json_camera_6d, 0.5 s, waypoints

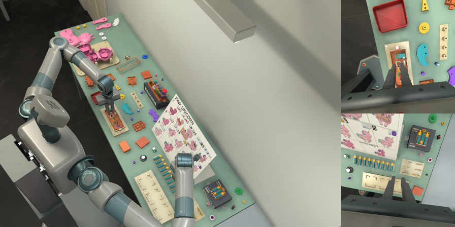R 45 351 1537, -4 58 81, 53 70 -47, 22. L -358 -9 1906, -4 58 81, 88 -37 31, 15. Base. Camera 2421, 4 -58 -81
{"right": {"position": [0.045, 0.351, 1.537], "rotation": [0.845, -0.413, 0.339, 0.533, 0.703, -0.471], "gripper": 0.022}, "left": {"position": [-0.358, -0.009, 1.906], "rotation": [-0.480, -0.728, 0.491, 0.876, -0.369, 0.309], "gripper": 0.015}, "base": [0.000, 0.000, 0.000]}

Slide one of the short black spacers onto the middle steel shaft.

{"right": {"position": [0.045, 0.350, 1.538], "rotation": [0.845, -0.414, 0.339, 0.533, 0.703, -0.471], "gripper": 0.022}, "left": {"position": [-0.374, -0.092, 1.895], "rotation": [-0.488, -0.724, 0.488, 0.872, -0.376, 0.314], "gripper": 0.036}, "base": [0.000, 0.000, 0.000]}
